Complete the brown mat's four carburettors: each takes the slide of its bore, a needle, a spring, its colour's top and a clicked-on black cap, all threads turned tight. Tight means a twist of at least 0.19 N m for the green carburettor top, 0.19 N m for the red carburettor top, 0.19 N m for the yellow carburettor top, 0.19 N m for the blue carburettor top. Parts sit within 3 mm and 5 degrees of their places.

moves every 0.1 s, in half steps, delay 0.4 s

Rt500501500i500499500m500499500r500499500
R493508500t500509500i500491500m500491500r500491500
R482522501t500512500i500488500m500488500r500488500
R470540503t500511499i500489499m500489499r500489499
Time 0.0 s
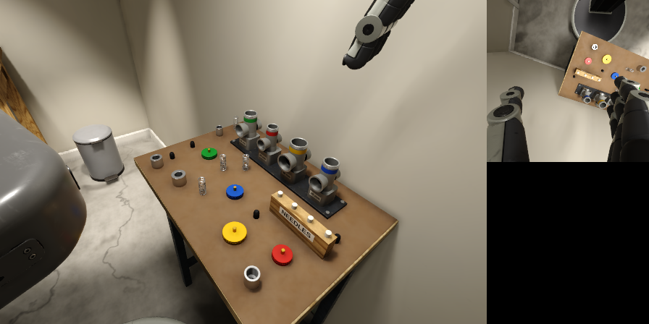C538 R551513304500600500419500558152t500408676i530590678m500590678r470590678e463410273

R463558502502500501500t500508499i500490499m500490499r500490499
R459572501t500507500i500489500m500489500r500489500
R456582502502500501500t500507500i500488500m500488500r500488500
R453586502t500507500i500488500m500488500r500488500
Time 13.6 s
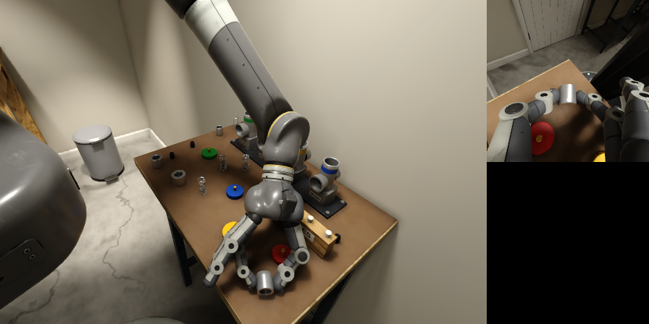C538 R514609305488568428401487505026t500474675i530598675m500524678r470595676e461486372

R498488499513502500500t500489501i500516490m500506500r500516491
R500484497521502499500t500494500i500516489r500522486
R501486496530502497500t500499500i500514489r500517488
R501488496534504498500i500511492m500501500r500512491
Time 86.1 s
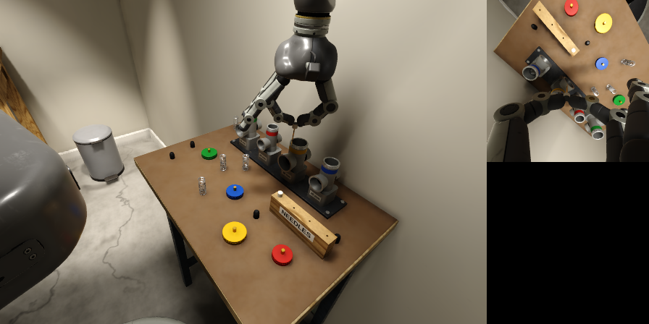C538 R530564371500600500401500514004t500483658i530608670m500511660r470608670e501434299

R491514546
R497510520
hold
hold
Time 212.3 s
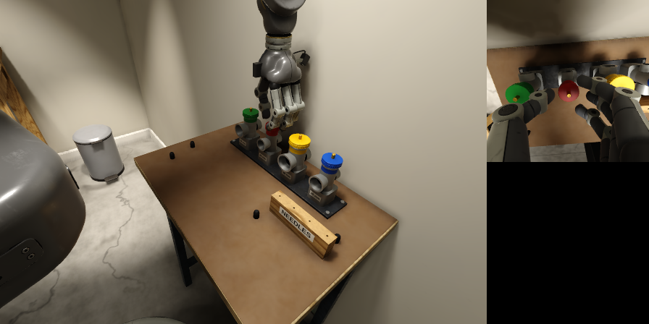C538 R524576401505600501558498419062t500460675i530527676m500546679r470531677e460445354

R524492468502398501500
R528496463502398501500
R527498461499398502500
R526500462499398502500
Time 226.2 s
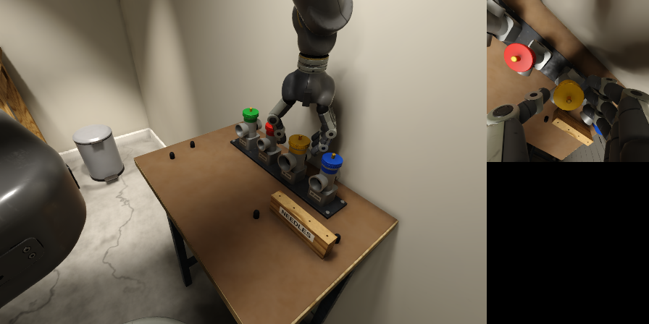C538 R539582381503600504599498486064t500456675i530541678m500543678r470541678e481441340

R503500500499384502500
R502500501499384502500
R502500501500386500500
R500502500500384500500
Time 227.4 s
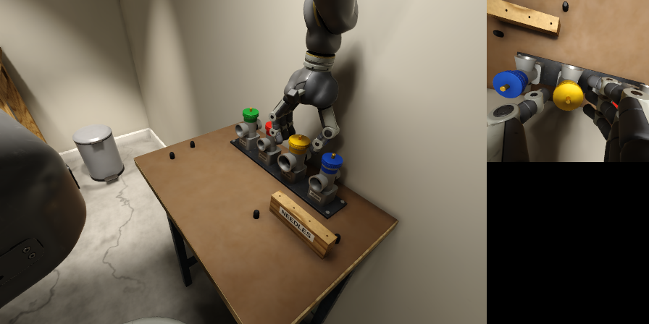C538 R539581380497600497413498548063t500456676i530542678m500542678r470542678e504446319

hold
Rt500501500i500499500
Rt500509500i500491500m500491500r500491500
Rt500504499i500498500m500498500r500498500
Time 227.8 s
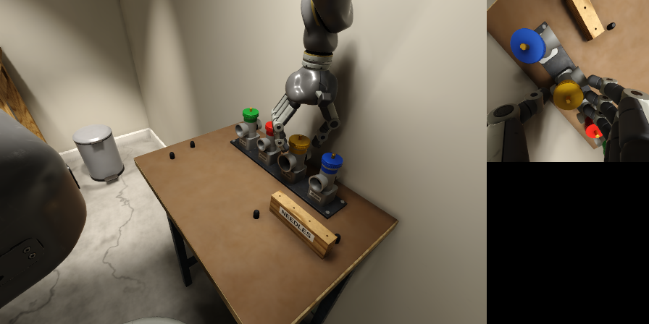C538 R539581381498600496400498501063t500456676i530542678m500542678r470542678e506447318

Rt500514497i500493499m500493499r500493499
Rt500505500i500495500m500495500r500495500
Rt500499500i500495500r500496500
Rt500497501m500501501r500496501
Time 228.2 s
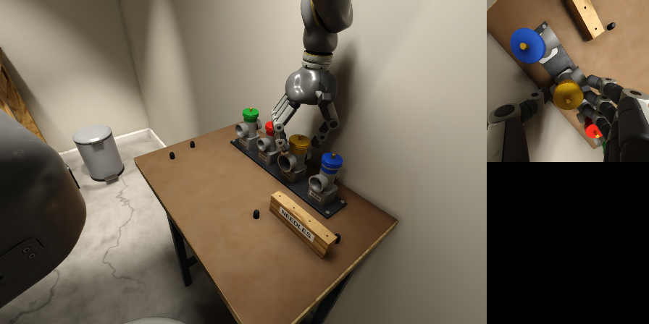C538 R539581381498600496400498501056t500459676i530538678m500539678r470538678e506447318

Rt500511498i500497499m500495499r500497499
Rt500524494i500491498m500490498r500491498
Rt500532489i500487496m500484496r500487496
Rt500528490r500490497
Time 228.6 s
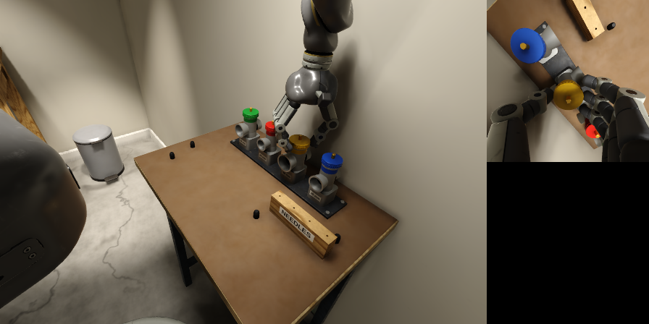C538 R539581381498600496400498501050t500462675i530533678m500536678r470533678e506447318

R494500501500530500500t500524492i500493499m500480496r500493499
R493498500500578500500t500518495i500499501m500484497r500498500
R494498498500610500500t500513497i500502502m500486498r500501501
R496500499500618500500t500509498i500504501m500489498r500503501
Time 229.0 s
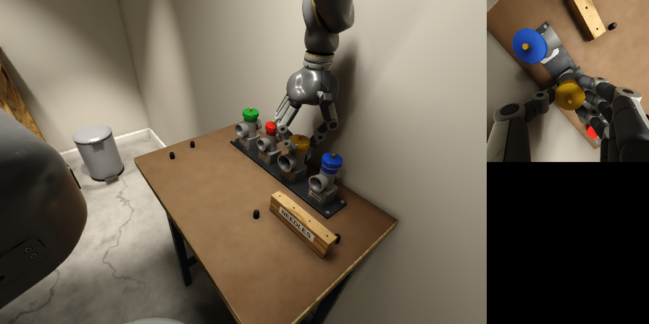C538 R540582381498600496400498502047t500468675i530523675m500538678r470524675e506447318

R496500499500618500500t500507499i500505501m500490499r500505502
R496500499500618500500t500504499m500491499r500505501
R496500499500618500500t500503500i500504501m500492499r500504501
R496500499500618500500t500502500m500493499r500503501
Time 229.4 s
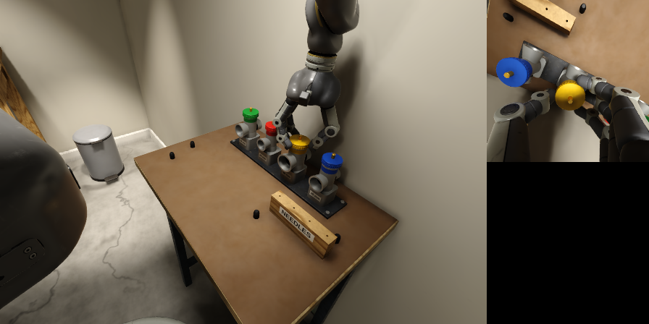C538 R540582380496600498419498558047t500468675i530524676m500538678r470524676e504446320

R496500502500618500500
R496500502500618500500t500504499m500492499r500501500
R497500500500616500500t500505499m500492499
R497500500500616500500m500493499
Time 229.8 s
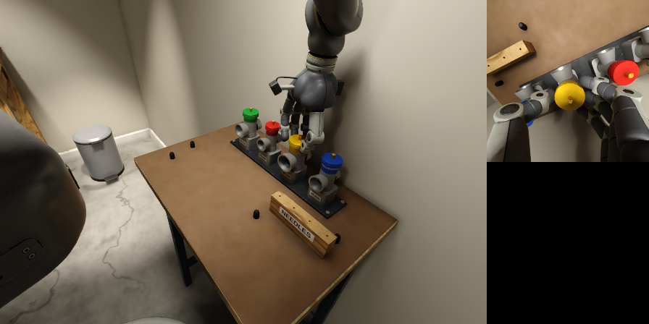C538 R539582380496600502506498600049t500466676i530529677m500538679r470529678e497442325

R497500500500618500500t500504499
R499500502500618500500
R498500503499618502500
R498500503499616502500
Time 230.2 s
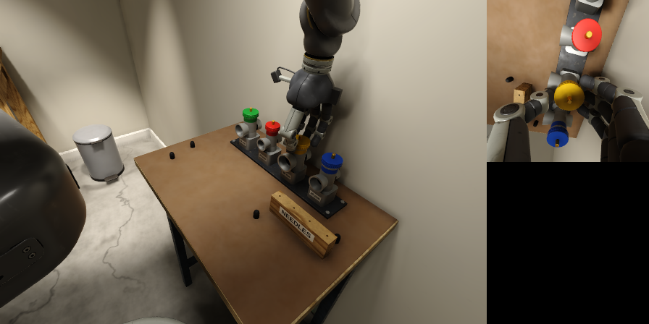C538 R539582380499600505575498567048t500466676i530529678m500537679r470530678e491441330

R499500502500616500500
R500500503500616500500
R500500503500616500500
R502500504498616499500
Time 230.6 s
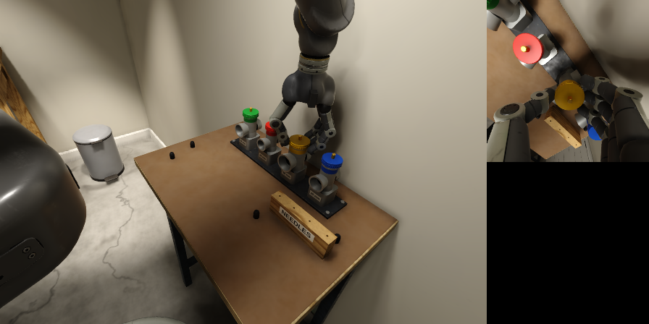C538 R538582381502600503596499472048t500466676i530529678m500537679r470530678e479441341

R503500502498616499500
R502500501500616500500m500494499
R502500501500586500500
R502500501500538500500m500493499
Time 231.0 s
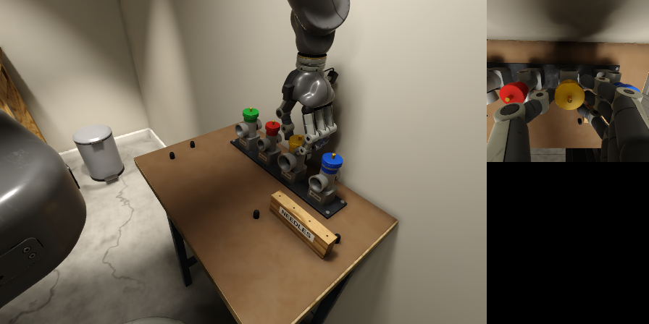C538 R539582381504600500538498408048t500466676i530529678m500537679r470530678e469446351

Rm500494499
hold
hold
R498500499500498500500t500502500m500497500
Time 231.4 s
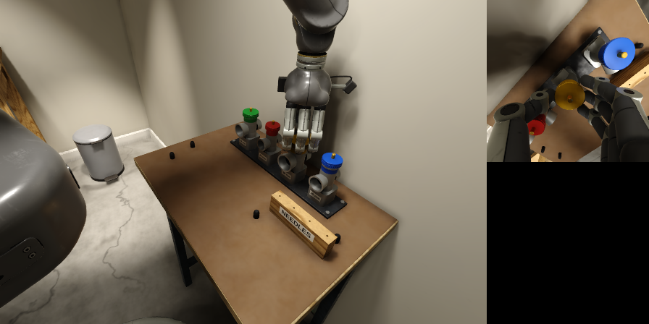C538 R539582381503600497478498402048t500466676i530529678m500537679r470530678e464452357

R500500497500494500500t500499500m500501500
R500500497500462500500t500498500i500502500m500502500r500502500
R499500494500418500500t500497500i500504500m500503500r500504500
R499500494500392500500t500496500i500505500m500504500r500505500
R500498497500384500500t500491500i500510500m500507500r500510500
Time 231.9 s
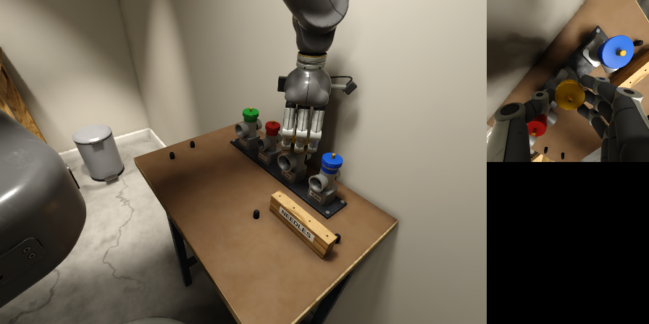C538 R539582381504600497479498402048t500466676i530529678m500537679r470530678e464451357

R498500499500384500500t500491499i500509500m500504499
R500500500500384500500m500500499
R501498498502384501500t500498499
R501498498502384501500t500500501
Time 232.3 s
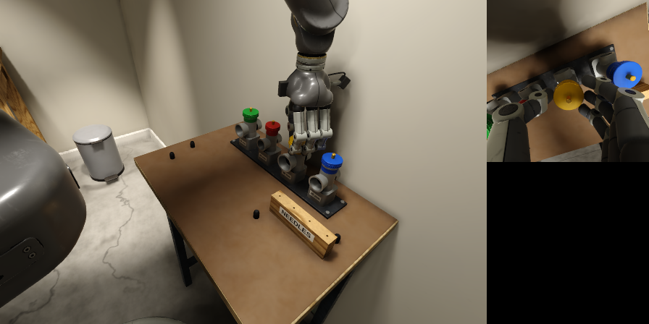C538 R539582381504600499531498405054t500463676i530532678m500540679r470533678e469447352

R501500498500386500500t500501500
R501500498500386500500
R501498498500384500500
R501498498500384500500
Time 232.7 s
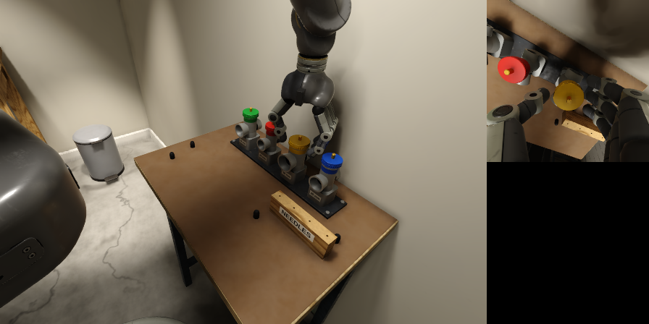C538 R539582381503600503593498464065t500455675i530541678m500543678r470541678e478442342

R500500500500384500500
R502502501499384502500
R502500501499384502500
R502500501500386500500
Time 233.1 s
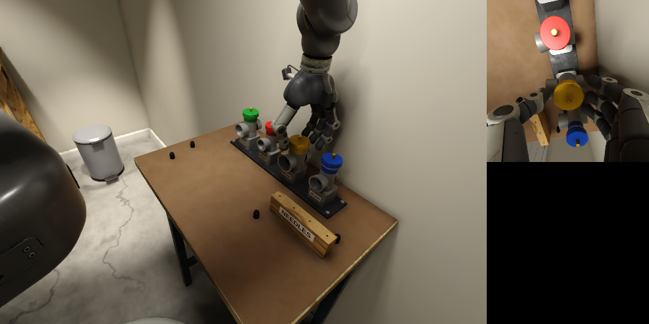C538 R539582380500600504587498550063t500456676i530541678m500542678r470541678e488440333

R500500500500384500500
R500500500500384500500
R502500501500386500500
R500502500500386500500
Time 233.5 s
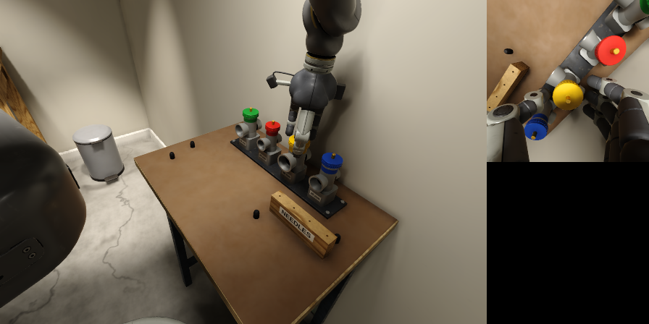C538 R539582381496600502516498599063t500456676i530541678m500542678r470541678e496442327

R499500502500384500500
R499500502500384500500
R500500500500416500500
R500500500500464500500
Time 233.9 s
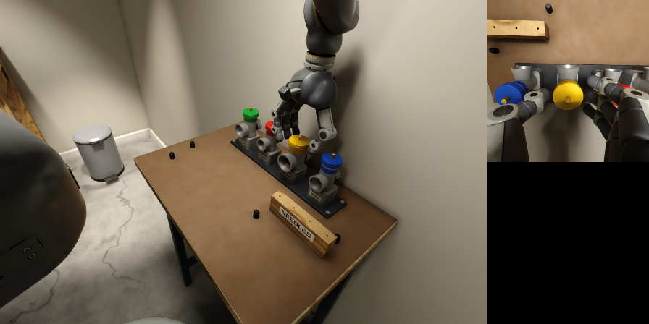C538 R539582381496600499433498575063t500456676i530541678m500542678r470541678e502445322

R500500500500492500500
hold
hold
Rt500509500i500491500m500491500r500491500
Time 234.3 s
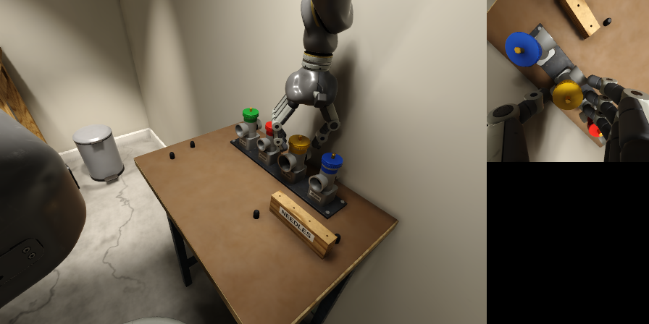C538 R539582381498600496400498505063t500456676i530541678m500542678r470541678e506447318

Rt500512500i500489500m500488500r500489500
Rt500512500i500488500m500488500r500489500
Rt500512500i500490500m500498500r500489500
Rt500505499i500499500m500496499r500499500
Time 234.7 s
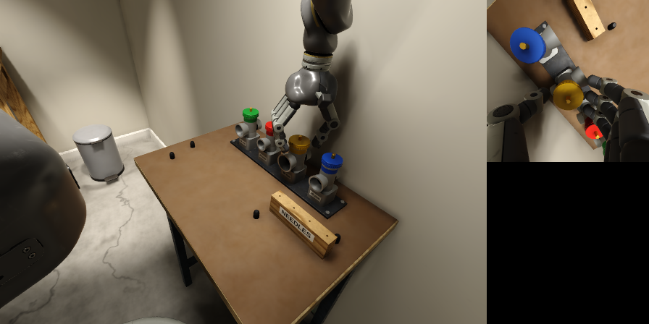C538 R539582381498600496400498501063t500456676i530541678m500542678r470541678e506447318

Rt500516495i500496498m500489497r500496498
Rt500526490i500492497m500482495r500492497
Rt500528489i500490496m500481495r500490496
R496498499500532500500t500529489i500489497m500477494r500489497
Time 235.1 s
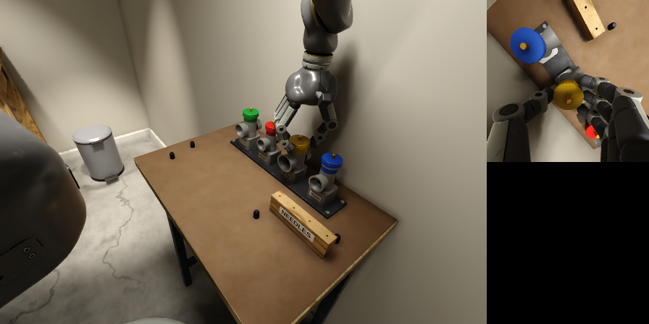C538 R540582381498600496400498501049t500465676i530528678m500537679r470528678e506447318

R496498499500580500500t500529489m500474494
R496498499500608500500r500493499
R496498499500618500500i500495499
R496498499500620500500
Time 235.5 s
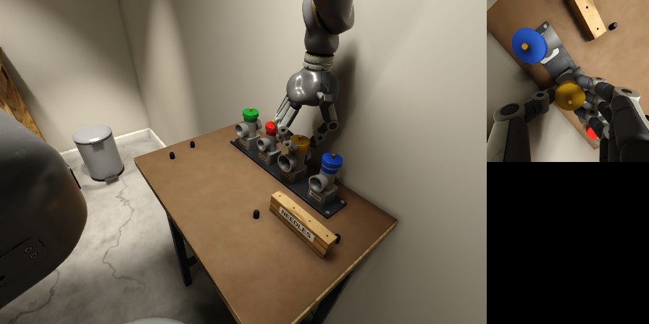C538 R540582380498600496400498504046t500468675i530522675m500537678r470522675e506447318

R496498499498618499500
R496498499498618499500
R496498502500620500500
R496498502500618500500
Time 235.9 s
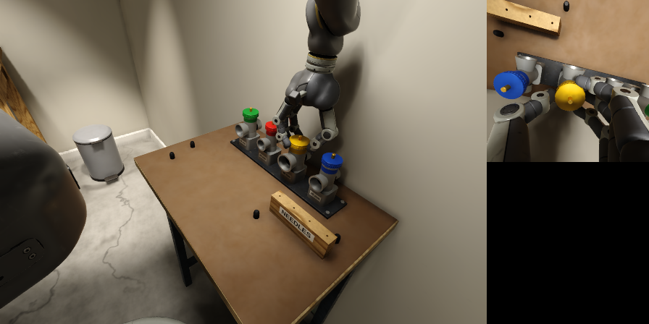C538 R540582380495600500442498582046t500468675i530521675m500537678r470522676e502445321

R496498502499616502500
R498498503499618502500
R498498503497618500500
R498498503497618500500
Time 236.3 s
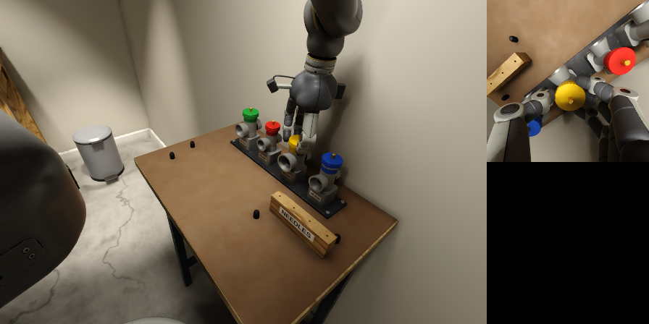C538 R539582379496600503517497598046t500468675i530521675m500538678r470522676e497442325

R499498504500616500500
R500498503500616500500
R500498503499616502500
R502498501500618503500
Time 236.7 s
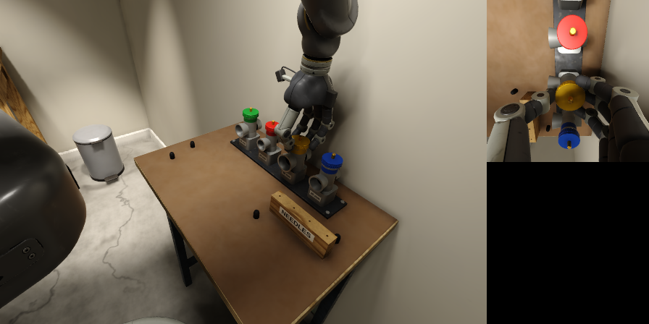C538 R538582380500600504588498548046t500468675i530521675m500538678r470522676e489440332

R502498501502618501500
R502498501500616500500
R503498500500616500500e463524539
R503498500502618501500
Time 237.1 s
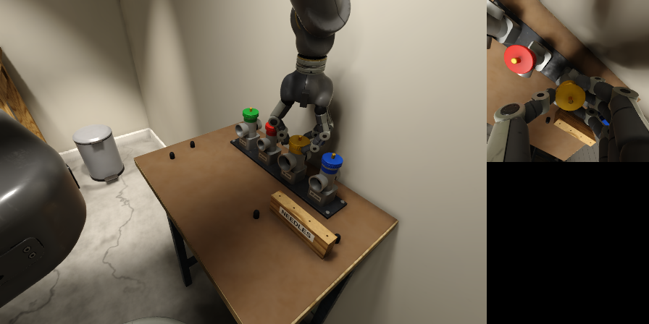C538 R538582381504600503592498462046t500469675i530521676m500538678r470522676e479441341

R501498498502618501500
R501498498502598501500
R500498497502566501500t500527490m500472493r500492497
R498498496500542500500
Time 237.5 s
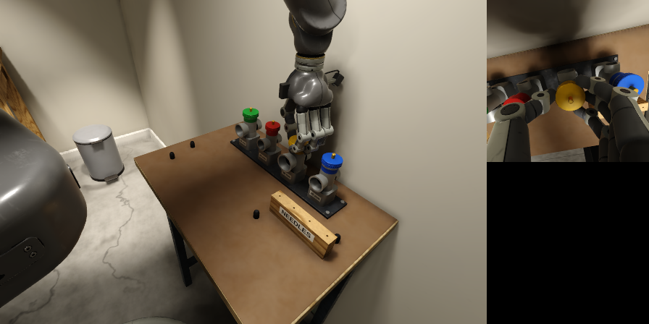C538 R539582382505600499528498404046t500469675i530521676m500538678r470522676e469446351

R498498496500528500500
R495498496500518500500i500499500m500472492r500491497
hold
R495498496503508500500
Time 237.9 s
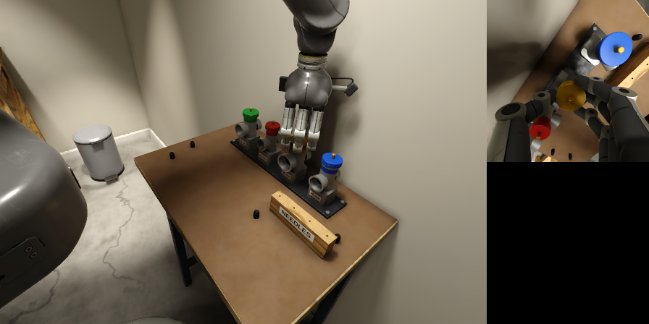C538 R540582382503600497467498406044t500470675i530518675m500538679r470522676e464452358

hold
hold
Rt500524491m500477494
R494498495t500512497m500486498r500495499
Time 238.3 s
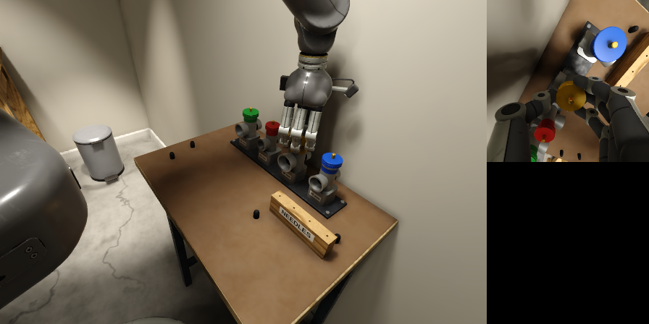C538 R540582382503600496459498409045t500470675i530517675m500538679r470523676e463454359

R492498494500506500500t500499500m500500501r500501500
R494498495500500500500t500499500i500502500m500502500r500502500
R494496498500488500500t500498500i500504500m500503500r500503500
R496488499499450502500t500498499i500505500m500504499r500504500
R496480499499412502500t500492500i500517502m500508500r500513501
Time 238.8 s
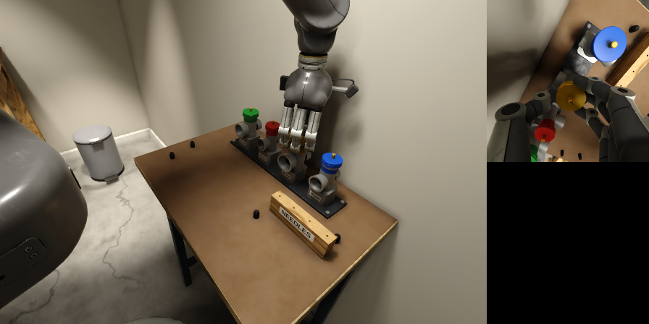C538 R540582382503600497459498409046t500469675i530517675m500538679r470523676e463454359

R497474498500396500500t500486500i500522502m500508499r500516501
R500474497500394500500t500489501i500522502m500504500
R501474498500392500500t500494500i500512501m500499499r500508501
R501476498502392501500m500496499
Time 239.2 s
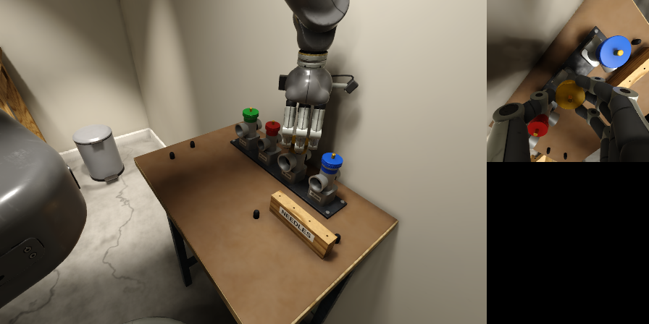C538 R539580381504600498495498400055t500465675i530524676m500543679r470528677e465449355

R504474495502394501500
R507476490500394500500r500501500
R514484478499396502500m500499500r500501500
R523492467499398502500
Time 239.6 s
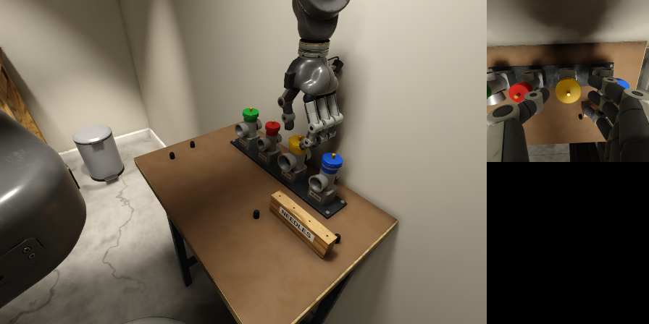C538 R539575381505600501562498421068t500455676i530543678m500546678r470541678e469442347

R529496462500398500500
R527500461500398500500
R526500462500398500500
R527500465500398500500
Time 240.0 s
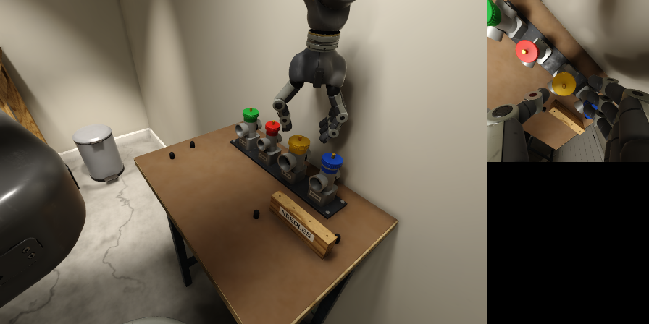C538 R542571378502600504599498490066t500455675i530543678m500544678r470543678e478436336

R528500463500398500500
R528500463499398502500
R524504465499398502500
R518514473500396500500
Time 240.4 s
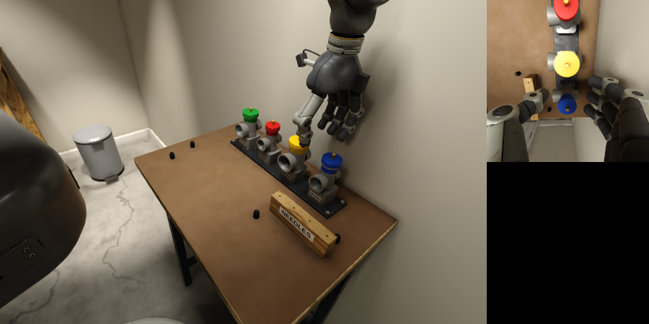C538 R548570370499600504577498563065t500455675i530543678m500544678r470543678e488435325

R512520484500394500500
R505524494500392500500
R501526498500394500500
R502524501500394500500
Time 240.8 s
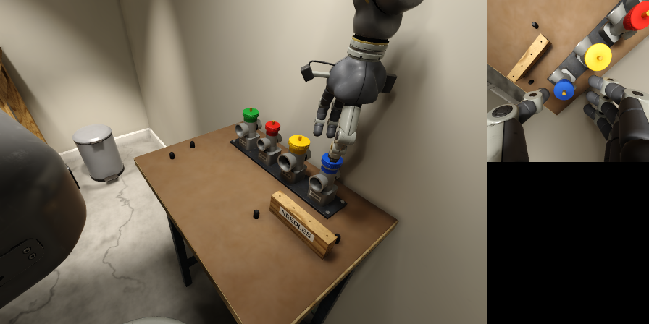C538 R553571362496600502510498599065t500455675i530543678m500544678r470543678e497436315

R499524502500394500500
R499526502500394500500
R500518500501420498500
R500508500501466498500
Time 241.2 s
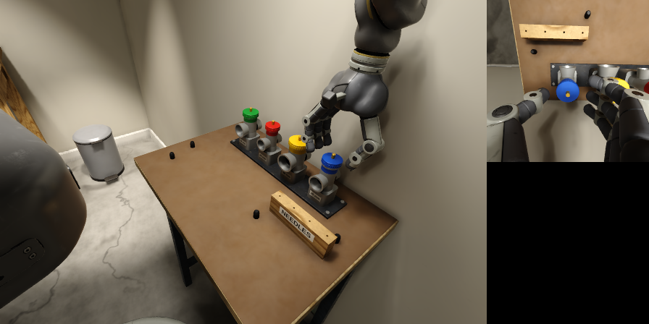C538 R554577361495600499434498575065t500455675i530543678m500544678r470543678e504441310

R498500499500494500500
hold
Ri500499500r500499500
Rt500509500i500491500m500491500r500491500
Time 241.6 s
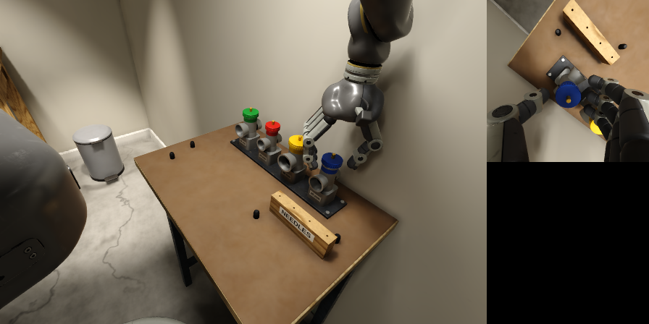C538 R555581361498600497402498518065t500455675i530543678m500544678r470543678e509445307

Rt500512500i500488500m500488500r500488500
Ri500488500m500488500r500488500
Rt500510500i500495500m500490500r500495500
Rt500504500i500495500m500496500r500495500
Rt500504500i500496500m500501500
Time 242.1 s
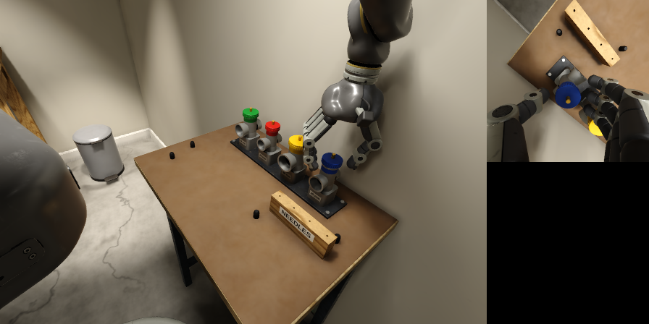C538 R554581361497600496402498518063t500456675i530542678m500542678r470541678e509445307

Rt500506498i500497499m500497499r500497499
Rt500517495i500492498m500490498r500492498
R499500502t500527490i500487496m500484496r500487496
Rt500527489m500483495r500488496
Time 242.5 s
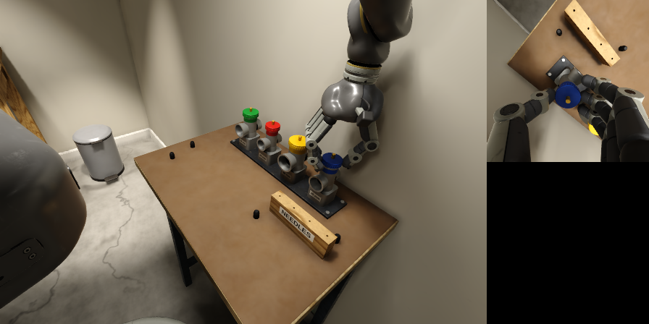C538 R554581361497600496402498519041t500467676i530531678m500531678r470531678e509445307

R497500500500530500500t500526490i500491497m500480495r500490497
R494498501500578500500t500520493i500497500m500483496r500497500
R494498501500610500500t500515496i500502501m500485497r500501501
R496498499500618500500t500511497i500505502m500487498r500504502
